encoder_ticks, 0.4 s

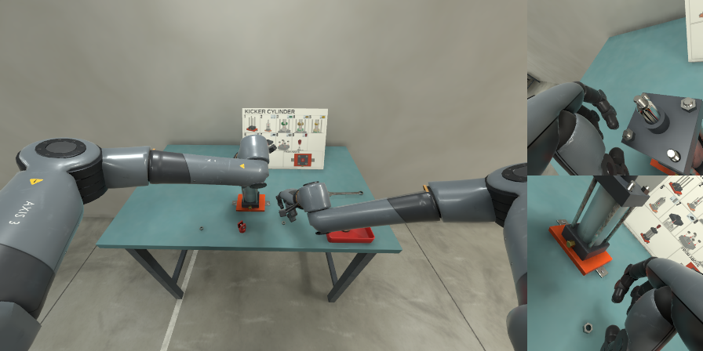R joints 77 59 -107 112 28 -41 87, 565 -85 66, -1 0 -100, 94 33 0, 16, tips 17 24 108, 26 69 109, 6 43 75, -13 40 66. L joints 85 42 -91 97 60 -93 129, 623 98 162, 1 0 -100, -61 -80 -1, 12, tips 17 -26 108, 26 -66 109, 6 -44 75, -13 -40 66. Torso joints 678. Base. Head 0 42. Camera 134 0 639, 74 0 -67, 0 -100 0
2929,2719,829,3326,2371,1587,3042,16,17,24,108,26,69,109,6,43,75,-13,40,66,3010,2522,1008,3156,2728,984,3518,12,17,-26,108,26,-66,109,6,-44,75,-13,-40,66,678,0,0,2048,2049,2526

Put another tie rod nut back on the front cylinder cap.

2929,2718,829,3327,2371,1585,3042,16,17,24,108,26,69,109,6,44,75,-13,40,66,3012,2462,1022,3072,2761,948,3554,12,17,-27,107,26,-66,108,6,-44,75,-13,-41,66,678,0,0,2048,2049,2526
